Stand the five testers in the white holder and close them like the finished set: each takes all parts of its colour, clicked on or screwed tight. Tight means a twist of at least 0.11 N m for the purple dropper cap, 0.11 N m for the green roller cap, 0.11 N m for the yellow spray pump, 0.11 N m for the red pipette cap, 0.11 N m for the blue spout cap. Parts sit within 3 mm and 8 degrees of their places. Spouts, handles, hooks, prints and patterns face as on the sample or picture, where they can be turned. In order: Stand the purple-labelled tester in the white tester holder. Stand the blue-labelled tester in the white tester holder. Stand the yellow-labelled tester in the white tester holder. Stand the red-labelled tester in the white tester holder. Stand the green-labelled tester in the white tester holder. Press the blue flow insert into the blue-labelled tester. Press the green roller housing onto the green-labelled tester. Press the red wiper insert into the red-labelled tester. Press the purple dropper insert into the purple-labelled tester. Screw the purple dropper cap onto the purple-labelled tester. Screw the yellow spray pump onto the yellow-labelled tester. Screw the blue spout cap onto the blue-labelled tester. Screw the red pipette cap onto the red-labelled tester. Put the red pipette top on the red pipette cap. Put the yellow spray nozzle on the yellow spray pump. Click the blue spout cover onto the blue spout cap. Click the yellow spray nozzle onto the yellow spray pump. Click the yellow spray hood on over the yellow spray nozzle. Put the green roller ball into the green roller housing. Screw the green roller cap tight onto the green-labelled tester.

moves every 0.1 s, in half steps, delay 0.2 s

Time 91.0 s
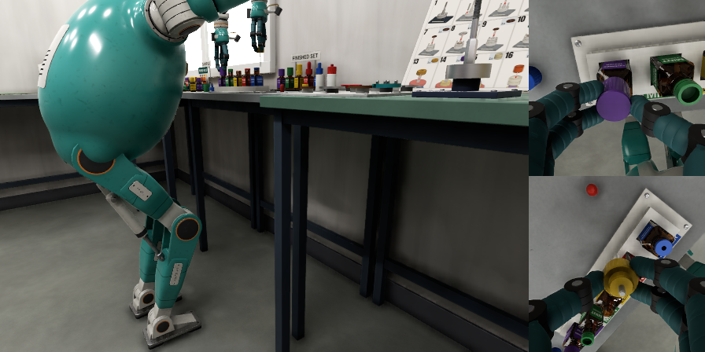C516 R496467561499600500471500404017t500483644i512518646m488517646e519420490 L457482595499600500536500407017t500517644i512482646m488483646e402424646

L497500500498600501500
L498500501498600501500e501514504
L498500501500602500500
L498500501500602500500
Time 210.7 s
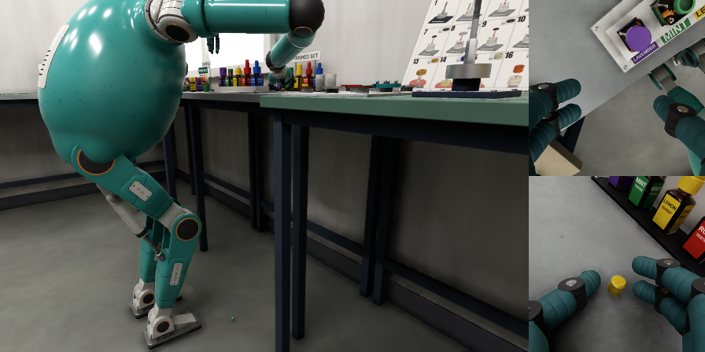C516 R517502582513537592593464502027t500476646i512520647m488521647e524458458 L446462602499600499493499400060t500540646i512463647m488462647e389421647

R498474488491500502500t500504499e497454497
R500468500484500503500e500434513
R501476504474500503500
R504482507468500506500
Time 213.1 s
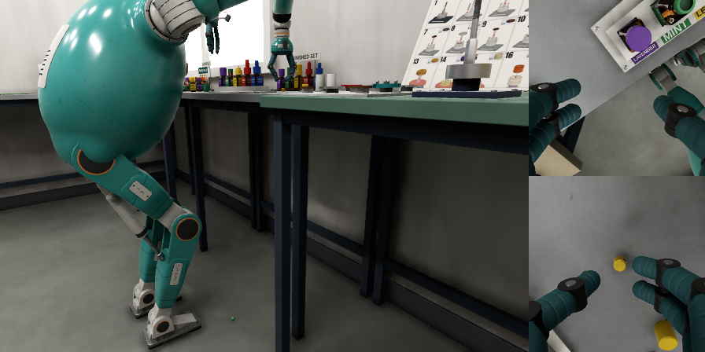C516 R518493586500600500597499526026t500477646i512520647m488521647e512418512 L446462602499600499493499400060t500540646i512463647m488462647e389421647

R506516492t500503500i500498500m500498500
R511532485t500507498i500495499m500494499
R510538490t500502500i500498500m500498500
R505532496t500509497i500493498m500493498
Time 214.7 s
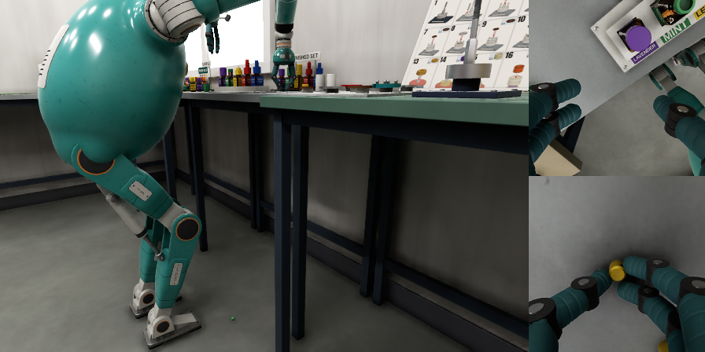C516 R520502584500600500597500526005t500487646i512513647m488507647e514422511 L446462602499600499493499400060t500540646i512463647m488462647e389421647

Ri500475488m500486492
Rt500523486i500473487
Rt500522487m500491495
hold
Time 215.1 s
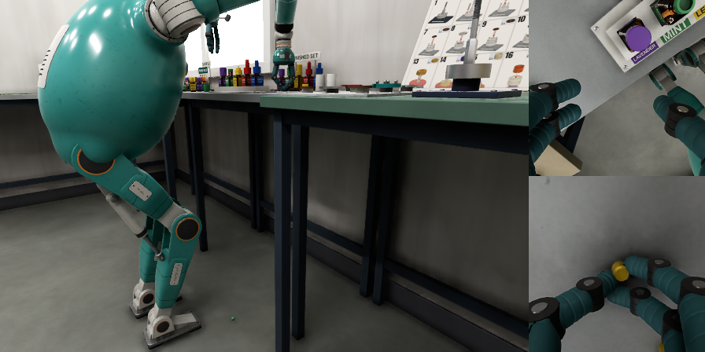C516 R520502584500600500597500526000t500493644i512514647m488498642e514422511 L446462602499600499493499400060t500540646i512463647m488462647e389421647

R500498500502500499500
R495486497510500490500
R485472494517502480500
R461458488514502483500
R439450483508502491500
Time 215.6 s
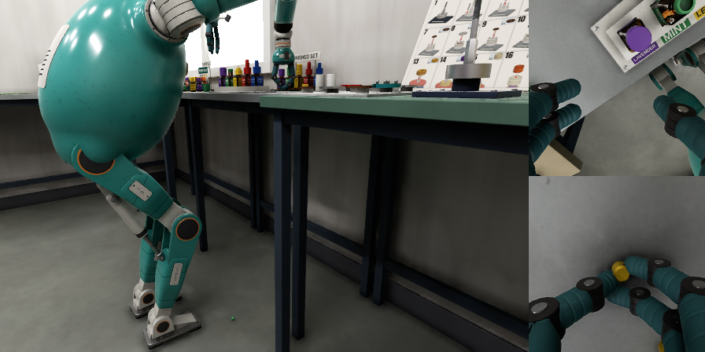C516 R519501583503600503597496526000t500493644i512514647m488498642e514420510 L447462602499600499493499400060t500540646i512463647m488462647e389421647

R427446480503504497500e477446478
R418444477e472446485
R411442475498502501500e474454485
R410444473498504501500t500521488i500472486e486474486
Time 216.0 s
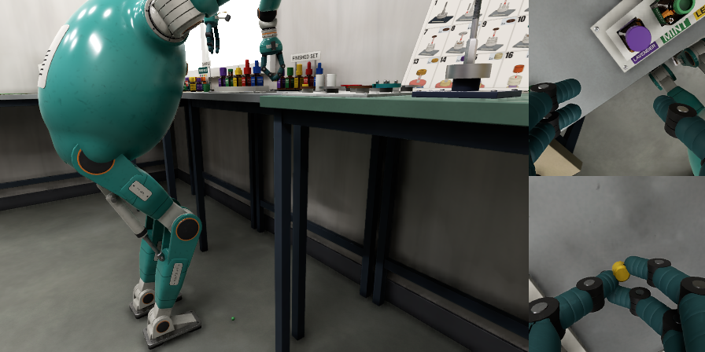C516 R508491580512599511596486523000t500493644i512514647m488498642e510409503 L447462602499600499493499400060t500540646i512463647m488462647e388421647

R417448475e497492490
R422452478500504500500e502500496
R432460481e498500501
R445470483498504501500e499502506
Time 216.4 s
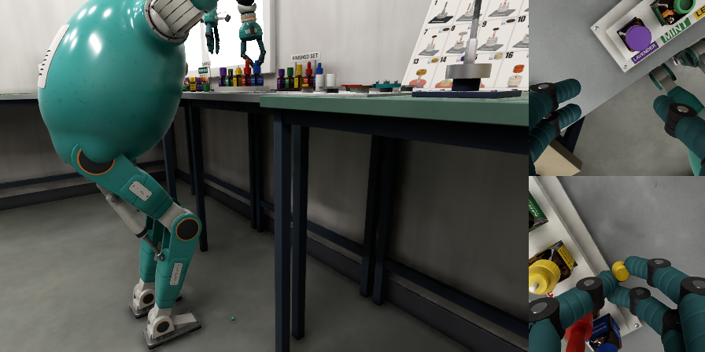C516 R489478574512599510597486521000t500493644i512514647m488498642e507402500 L446462602499600499493499400060t500540646i512463647m488462647e389421647

R459480488e502506509
R470490491500502500500e499502508
R483498496500502500500
hold
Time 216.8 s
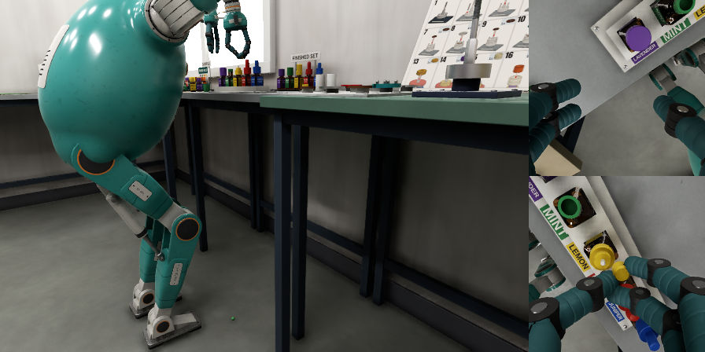C516 R476471571512599510597487518000t500493644i512514647m488498642e507403501 L446462602500600499493499400060t500540646i512463647m488462647e388421647

Ri500471485
hold
R500502500
R500512500498500501500
R500524500
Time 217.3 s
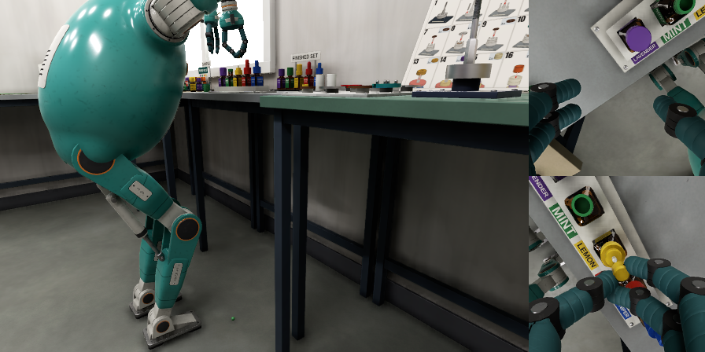C516 R474471570512599510598486517000t500493644i512514647m488498642e506403501 L446462602499600499493499400060t500540646i512463647m488462647e389421647

R500524500
R500518500
R498512501t500520489
R498508501501502502500
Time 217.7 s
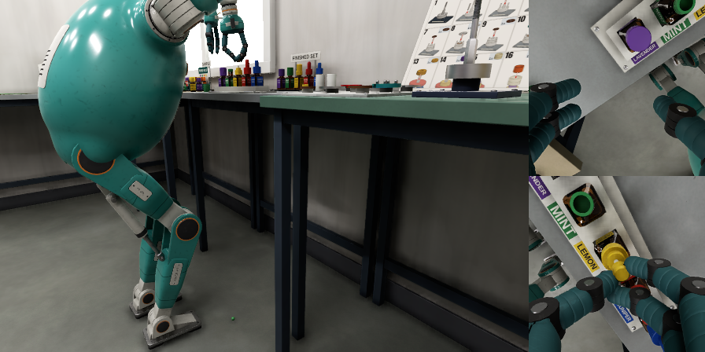C516 R474475570511599509598487517000t500493644i512514647m488498642e507404502 L447462602499600499493499400060t500540646i512463647m488462647e389421647

R500506500500516500500
R500506500500532500500
R498506504500538500500
R498506504500536500500
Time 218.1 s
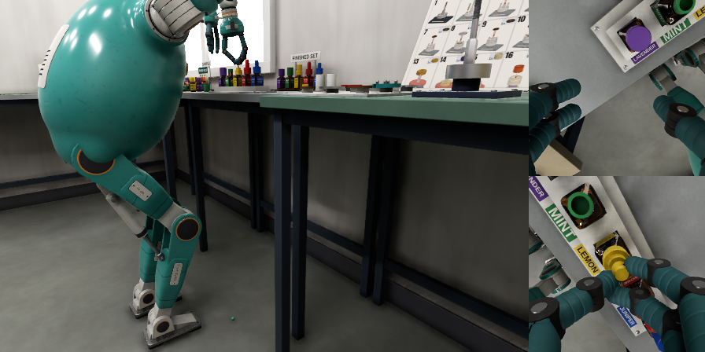C516 R474477570512599509598487512000t500493644i512514647m488498642e507405503 L447462602499600499493499400060t500540646i512463647m488462647e389421647

R498506501500522500500
hold
Ri500470484
hold
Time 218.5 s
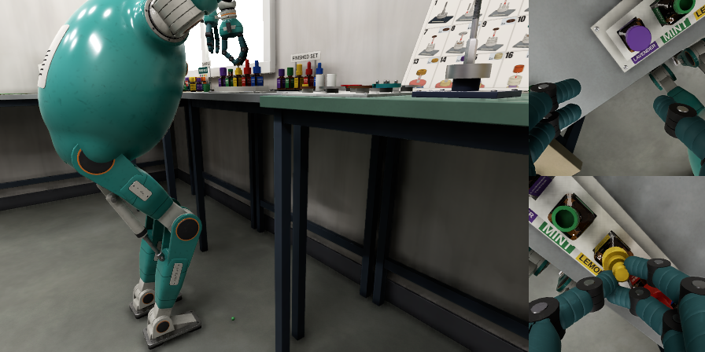C516 R473477571513599506599487489000t500493644i512514647m488498642e505403505 L446462602499600499493499400060t500540646i512463647m488462647e389421647

R500504500498500501500
R500504500498510501500e494494502
R500504500500522500500
R500506500500528500500
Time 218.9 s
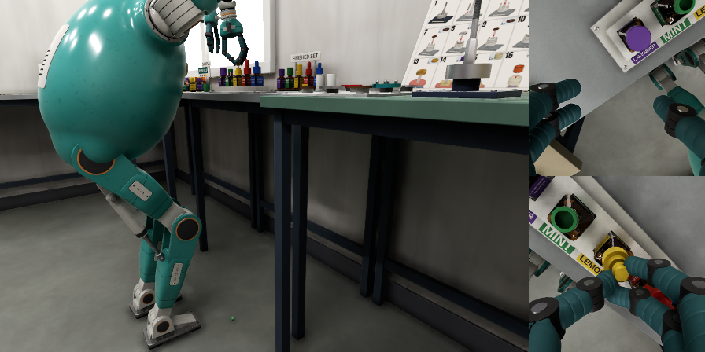C516 R473477571513599506598488488000t500493644i512514647m488498642e505403506 L446462602499600499493499400060t500540646i512463647m488462647e389421647

R498506501500528500500
R498508501498528501500
R501508502498526501500
R500508500499516498500
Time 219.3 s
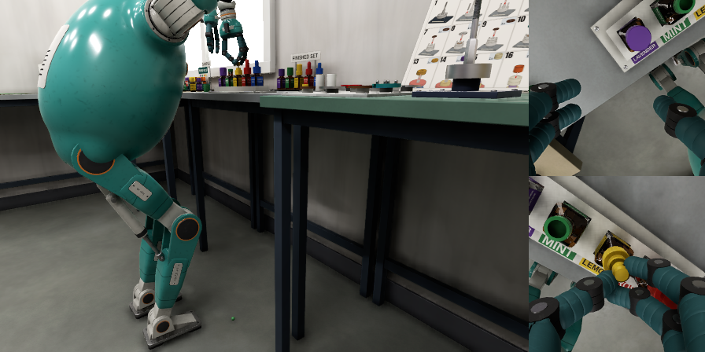C516 R473477571514599504594488470000t500493644i512514647m488498642e503402507 L446462602499600499493499400060t500540646i512463647m488462647e389421647

hold
R502508499498500501500
hold
Rt500519490i500470484m500491495
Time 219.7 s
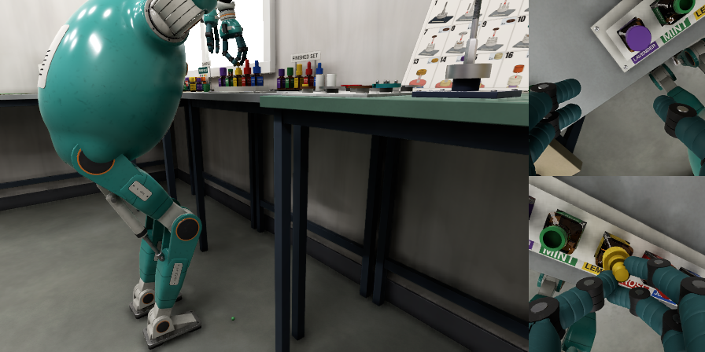C516 R473478571515599501590487458000t500493644i512514647m488498642e502401508 L446462602499600499493499400060t500540646i512463647m488462647e389421647

R502508499500498500500
R502508499500486500500
R503508497498472501500
R503508497498464501500
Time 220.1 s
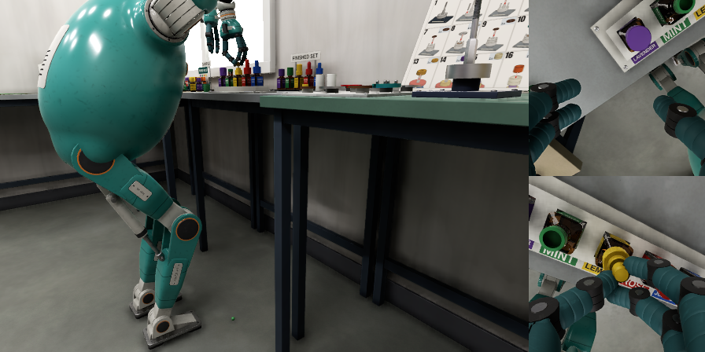C516 R473478571515599502590487459000t500492644i512513647m488498642e502401508 L446462602499600499493499400060t500540646i512463647m488462647e389421647

R502510496498462501500
R502510496500464500500e510506490
R503510497500466500500
R503510497497478500500
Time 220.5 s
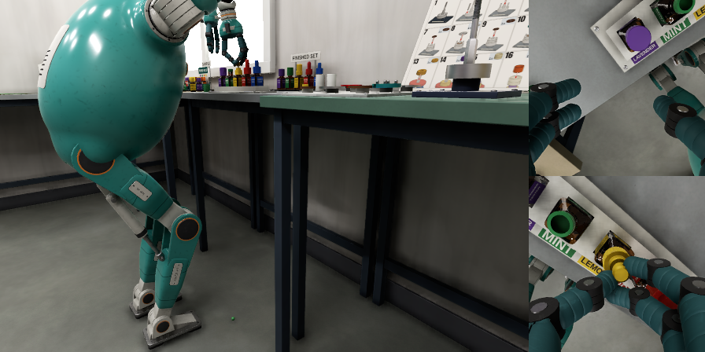C516 R473478571513599505598488483000t500492644i512513647m488497642e505403506 L446462602499600499493499400060t500540646i512463647m488462647e389421647

hold
hold
R503508497498508501500
R503508497498520501500
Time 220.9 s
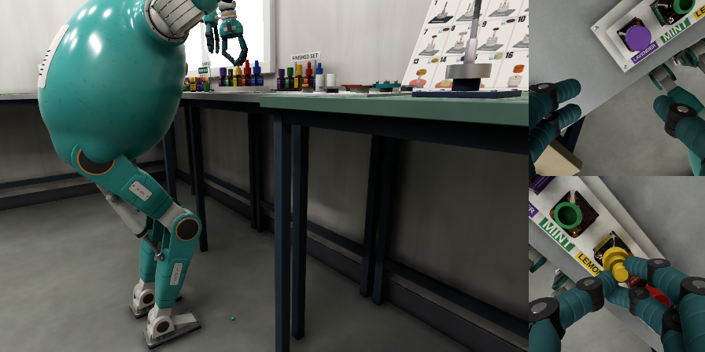C516 R473478571513599507599487495000t500492644i512513647m488497642e505403505 L446462602499600499493499400060t500540646i512463647m488462647e389421647

R502510499498530501500
R500510500500534500500i500470483
R500510500499538498500
R501510502497538500500
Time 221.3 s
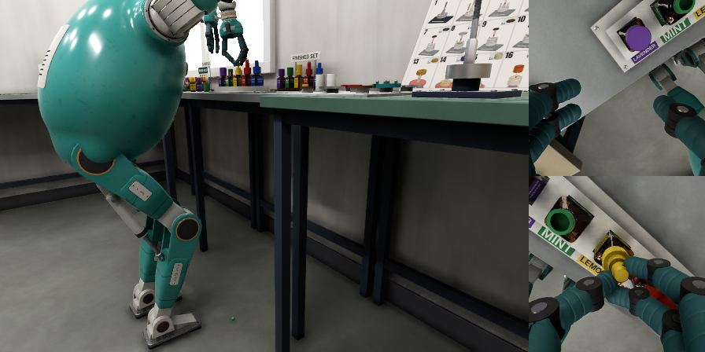C516 R473478571513599505597488479000t500492644i512513647m488497642e505403506 L446462602499600499493499400060t500540646i512463647m488462647e389421647

R501510502498536501500
R501510502498534501500
R503510500498522501500
hold
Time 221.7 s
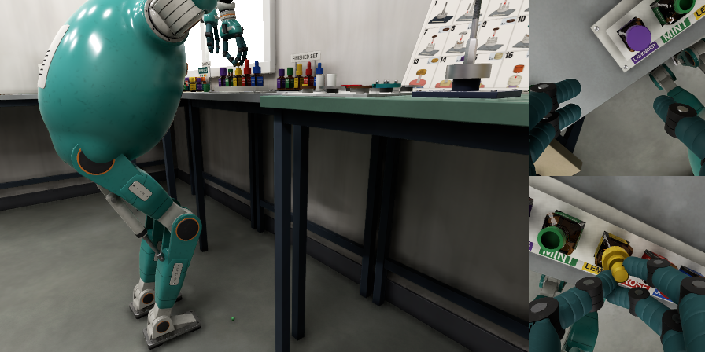C516 R473478571514599501588488453000t500492644i512513646m488497641e502401508 L446462602499600499493499400060t500540646i512463647m488462647e389421647

hold
R503512497500484500500e503502497
R505512496500466500500e508506494
R505512493497460500500e514510491
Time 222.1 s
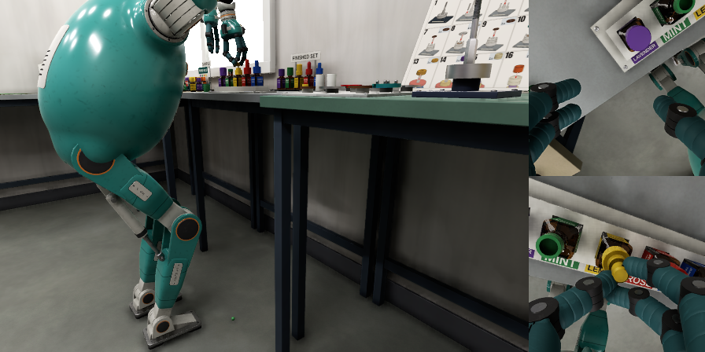C516 R473478571514599500585488449000t500492644i512513646m488497641e502401509 L446462602499600499493499400060t500540646i512463647m488462647e389421647

R505512493497460500500e515514493
R505512496498460501500e515514490
R505512496498460501500
R505514496498460501500
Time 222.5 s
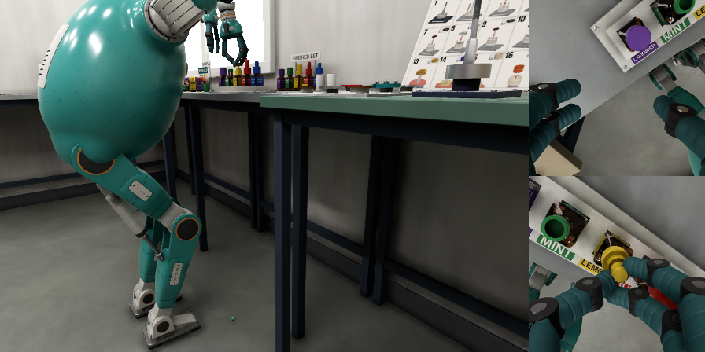C516 R473478571514599504596487475000t500492644i512513646m488497641e504402507 L446462602499600499493499400060t500540646i512463647m488462647e388421647

R505514496498462501500
R505512496497476500500
hold
hold
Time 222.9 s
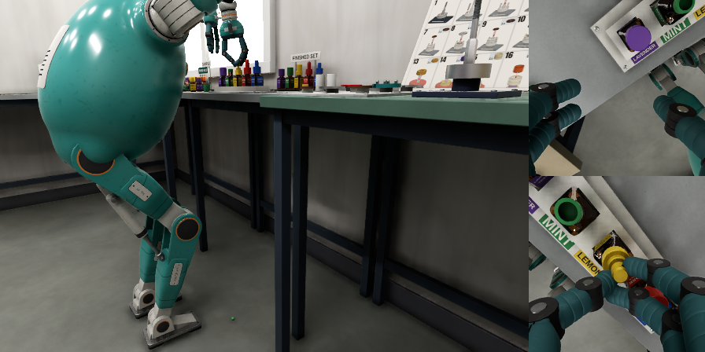C516 R474478570512599508599488501000t500492644i512513646m488497641e506404504 L446462602500600499493499400060t500540646i512463647m488462647e389421647

R503512500495514504500
R503512500494528508500
R501514502494534505500
R501514502497536503500
